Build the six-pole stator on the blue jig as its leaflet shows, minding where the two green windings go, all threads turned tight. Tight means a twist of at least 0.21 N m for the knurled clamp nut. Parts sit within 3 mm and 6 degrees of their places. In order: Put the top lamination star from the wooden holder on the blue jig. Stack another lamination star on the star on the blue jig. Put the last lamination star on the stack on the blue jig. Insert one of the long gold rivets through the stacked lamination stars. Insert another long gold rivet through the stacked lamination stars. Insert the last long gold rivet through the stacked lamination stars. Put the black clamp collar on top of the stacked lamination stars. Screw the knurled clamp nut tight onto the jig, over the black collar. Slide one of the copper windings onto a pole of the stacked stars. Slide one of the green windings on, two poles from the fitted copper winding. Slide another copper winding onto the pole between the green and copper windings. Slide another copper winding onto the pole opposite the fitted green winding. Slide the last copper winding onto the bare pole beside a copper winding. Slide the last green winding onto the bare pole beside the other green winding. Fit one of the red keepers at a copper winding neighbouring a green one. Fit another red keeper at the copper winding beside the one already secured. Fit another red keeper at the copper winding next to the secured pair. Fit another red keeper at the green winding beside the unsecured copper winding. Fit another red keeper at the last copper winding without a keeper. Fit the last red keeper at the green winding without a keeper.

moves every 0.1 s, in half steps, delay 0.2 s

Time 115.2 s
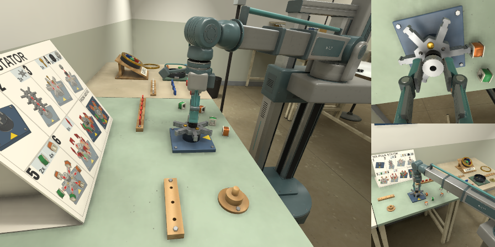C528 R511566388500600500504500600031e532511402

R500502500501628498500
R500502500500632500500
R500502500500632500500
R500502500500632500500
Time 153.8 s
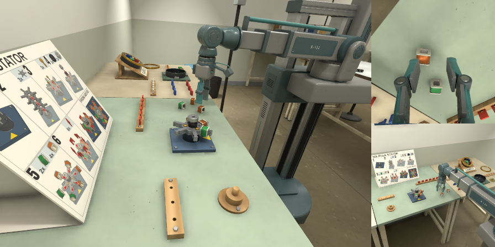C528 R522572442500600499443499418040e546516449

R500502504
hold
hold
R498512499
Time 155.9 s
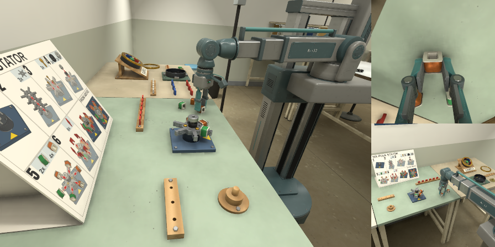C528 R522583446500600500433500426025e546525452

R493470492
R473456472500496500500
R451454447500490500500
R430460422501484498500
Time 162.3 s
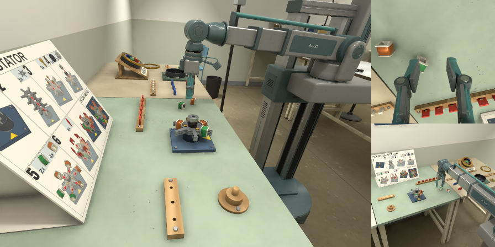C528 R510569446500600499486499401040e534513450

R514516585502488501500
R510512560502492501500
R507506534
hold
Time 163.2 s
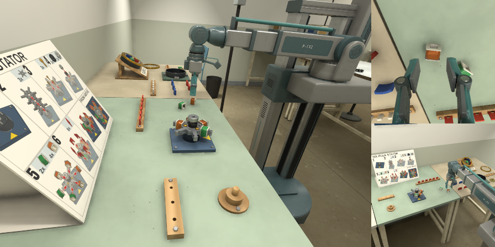C528 R514573466500600500497500400040e538517469

R497536501500530500500
R499538502
R500538500
R500534500500502500460
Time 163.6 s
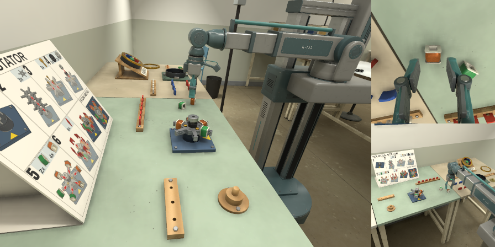C528 R513577466500600500484500401040e538520469

R500522500
hold
R500504500
hold
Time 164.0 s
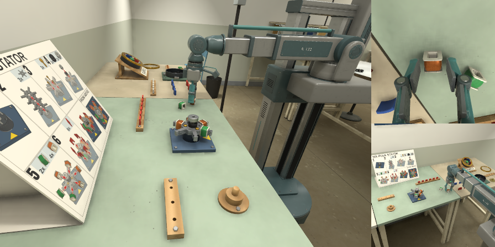C528 R513582466500600500481500402037e538525469

hold
hold
hold
R500486500
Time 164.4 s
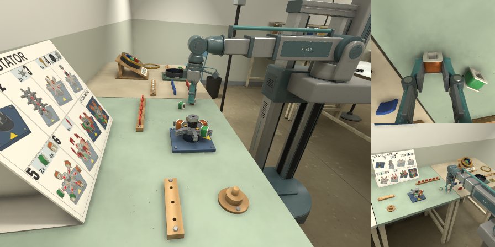C528 R513583466500600500481500402025e538525469

R500470496
R498450475500496500500
R495440447500494500500
R490438414500488500500
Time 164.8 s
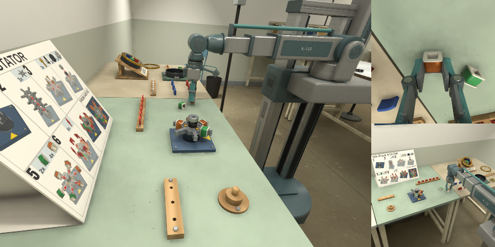C528 R513580465500600500481500402025e538523469

R483446391500480500500
R474454377500474500500
R466462371500468500500
R460468370498466499500
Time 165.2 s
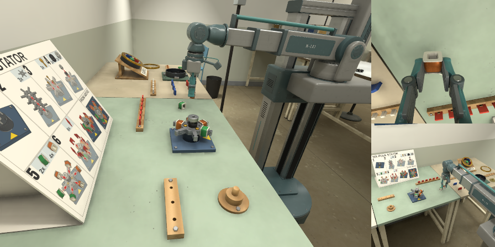C528 R511570451500600500489500401025e536515458

R453474371498464499500
R447480373498462499500
R441484373500462500500
R438490374500462500500
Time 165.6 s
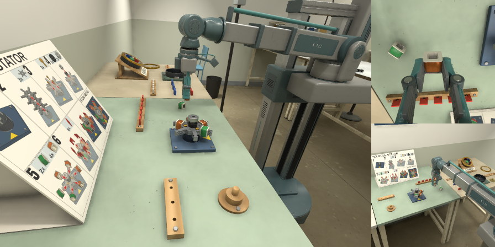C528 R505565432500600500507500400025e529510439

R438496374500462500500
R440504374498464499500
R446512372497464501500
R460522370497464501500
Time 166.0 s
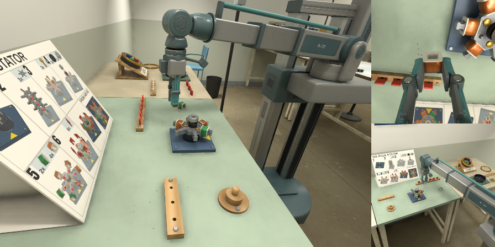C528 R493563407500600501532501405025e517508419

R477532371499464502500
R504542383500468500500
R528548403500474500500
R540542439500482500500
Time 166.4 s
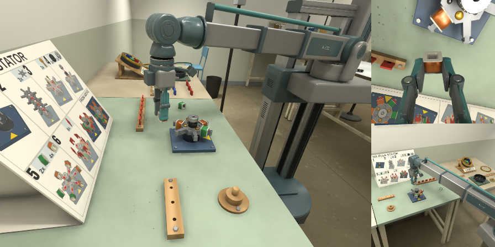C528 R486567385500600500551500414025e509510400

R542534471498488499500
R528520491
hold
hold
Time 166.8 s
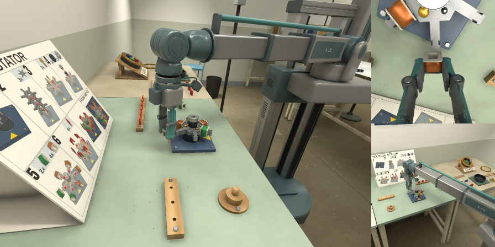C528 R493574375500600500560500420025e513517388

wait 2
R503498503
R506498505
R509498509
R509500509
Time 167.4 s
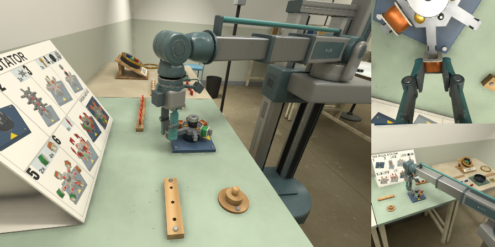C528 R494574375501600500561499421025e514518388

R511500509
R512500508
R512500508
R510500507
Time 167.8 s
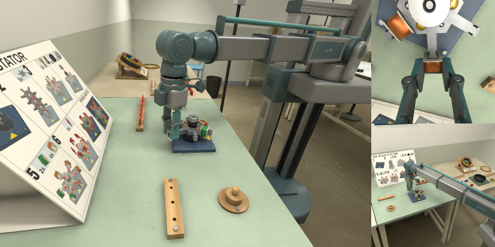C528 R495574376501600500561499421025e516518390

R509500509
R511500509
R511500509
R511500509
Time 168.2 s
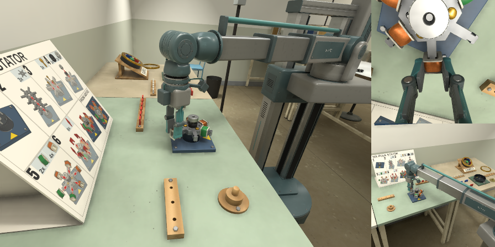C528 R497574378501600500561499421025e518518391

R509500509
R509500509
R512500508
R512500508
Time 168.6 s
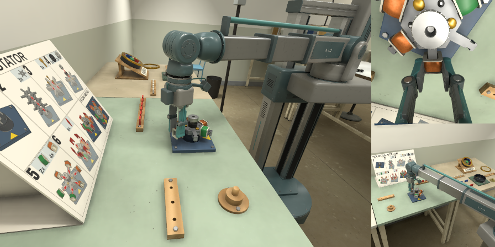C528 R499574379501600500561499421025e520518393

R512500508
R509498509
hold
hold
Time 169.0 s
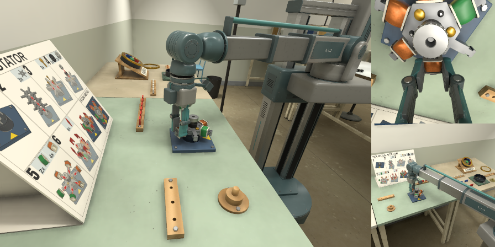C528 R501574381501600500561499421025e522518394

R502500501
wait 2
R502500501500500500510
R502500501500500500506
hold
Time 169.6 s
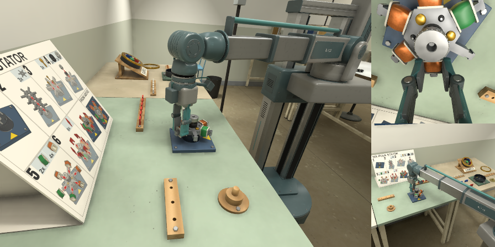C528 R502574381500600500561499421025e523518395

hold
hold
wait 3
R500484500
R500468500
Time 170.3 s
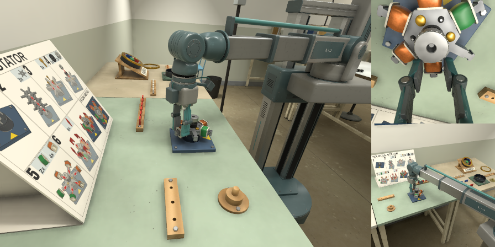C528 R502574381500600500561499421031e523518395

R497450501
R493446506500504500500
R476456524500514500500
R460472550500528500509
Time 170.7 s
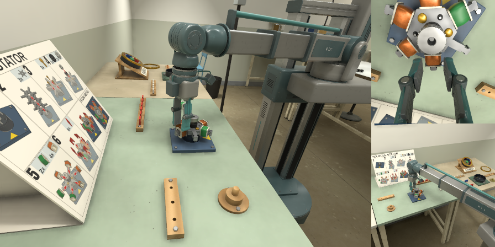C528 R502570381500600500561499421031e523514395

R457490586500546500500
R466504614500562500500
R484512633502574501500
R500516641502578501500
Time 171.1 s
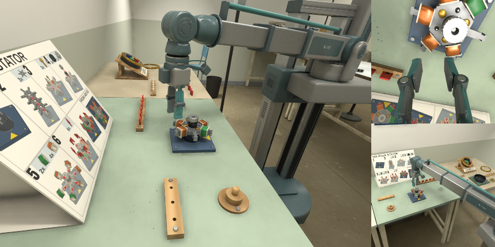C528 R496564391500600500545499411038e518509401

R511518641502580501500
R519520642500582500500
R525520640500582500500
R527522639500582500500
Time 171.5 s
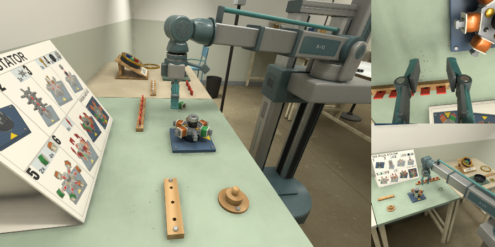C528 R496567415500600500500500400040e518511422

R528522633500576500500
R526524622500570500500
R523520596503554499500
R518516567503538499500
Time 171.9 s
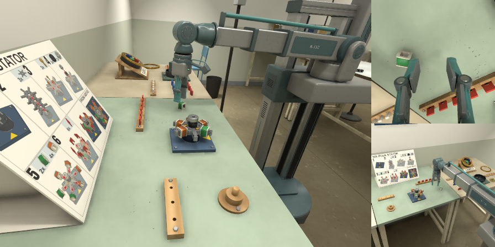C528 R501571439500600499454499411040e524514443

R511508538
R505504518
R501502507500502500500
hold
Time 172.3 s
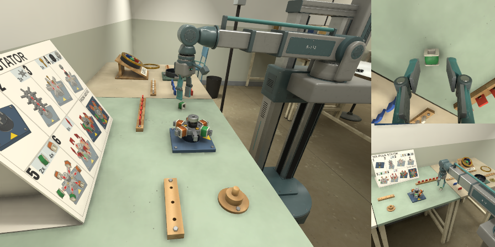C528 R504573450500600500436500423040e528517455

R500500500
hold
R501506498
R501518498
R500530500
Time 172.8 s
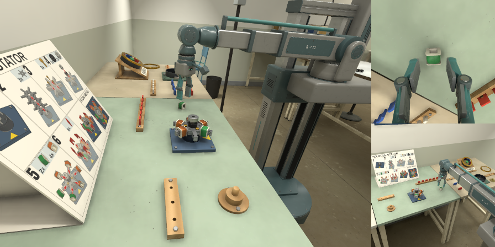C528 R504573450500600500436500423040e528517455

R500538500
R500538500
R500538500
R500528500
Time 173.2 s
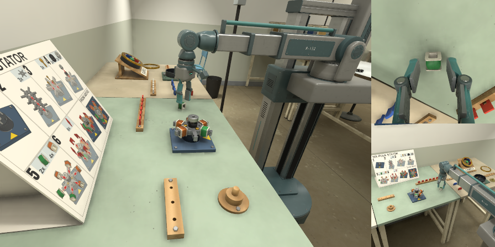C528 R504578450500600500436500423040e528520455

R500516500
hold
hold
R500502500500500500460
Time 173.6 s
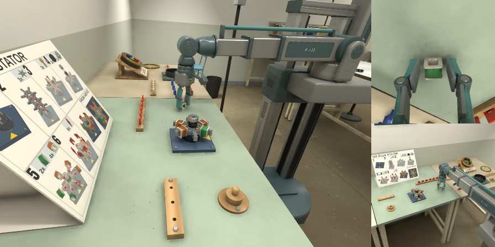C528 R504583450500600500436500423040e528525455

hold
R500500500
hold
hold
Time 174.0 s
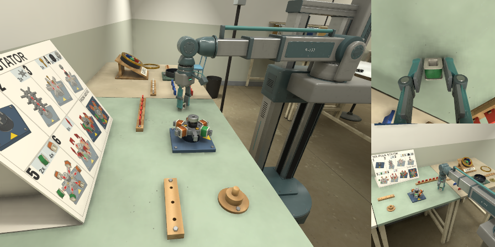C528 R504583450500600500436500423032e528525455

hold
hold
hold
R499486497
R500468489500502500500
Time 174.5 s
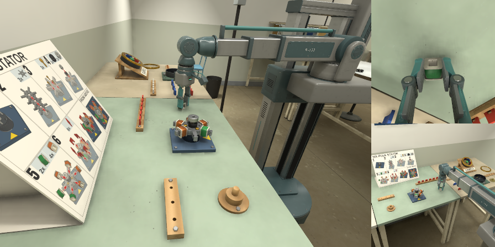C528 R504583450500600500436500423025e528525455

R505448465500506500500
R508434438500508500500
R512428411500514500500
R514428392500518500500
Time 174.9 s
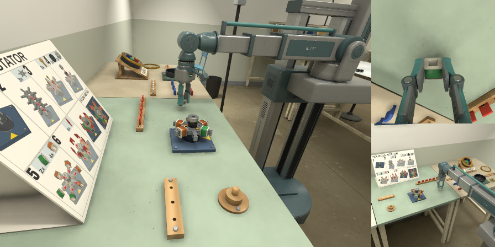C528 R504578448500600500435500424025e528521454

R517432380500524500500
R519438375500528500500
R518446372500530500500
R519452370498532499500
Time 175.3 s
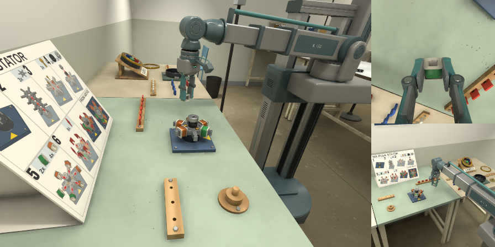C528 R506565429500600500426500432025e530511439

R521462367498532499500
R520468364498532499500
R520478362500532500500
R519488361500532500500
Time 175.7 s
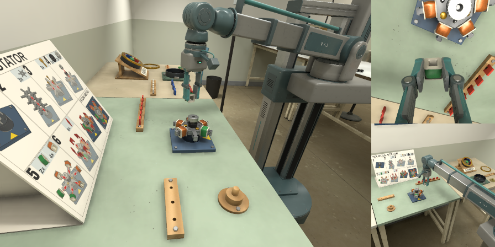C528 R509557406500600500415500447025e531503419

R519502361500532500500
R517516365498532499500
R515538373498530499500
R511558389497530501500
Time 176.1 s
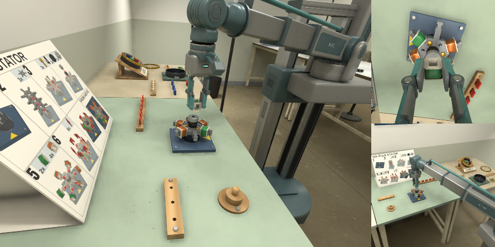C528 R512555382500600501406500465025e533501398

R508576424499526502500
R503584464500522500500
R500572500500516500500
R497554516498510499500
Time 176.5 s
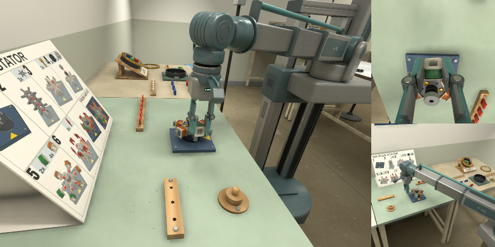C528 R514565365500600501402500481025e534508381

R499530517
hold
hold
R500500500
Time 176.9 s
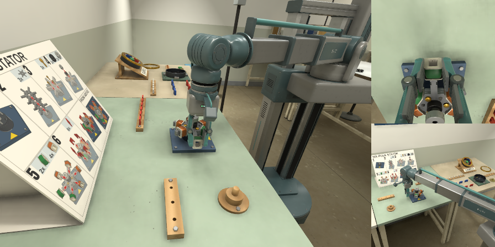C528 R514574367500600500401500487025e533518382

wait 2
R499500502
R498500505
R499500508499500502500
R500500511
R499500513
R498500514
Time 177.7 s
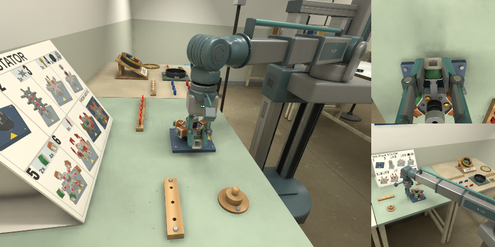C528 R513575367500600500401500487025e533518383

R498500514
R499500513
R499498513
R499498513
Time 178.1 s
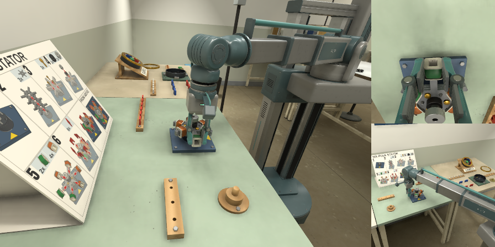C528 R513575370499600499401499487025e534518385

R498500514
R498500514
R498500514
R496500514
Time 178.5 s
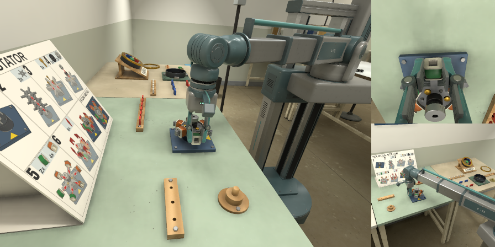C528 R513574372499600499401499487025e534518387

R499500513
R499500513
R499500513
R498500514
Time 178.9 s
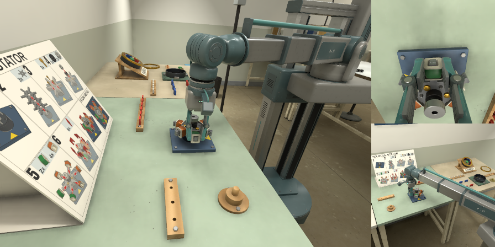C528 R513574374499600499401499487025e533518389

hold
R499500506
hold
hold
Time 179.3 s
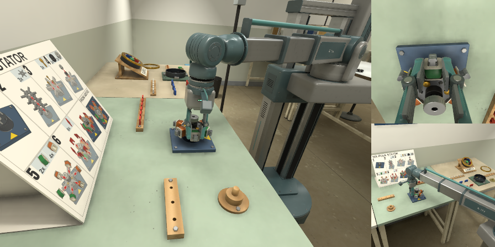C528 R512575377499600499401499487025e533518391

R499500502500500500510
R499500502500500500506
hold
hold
hold
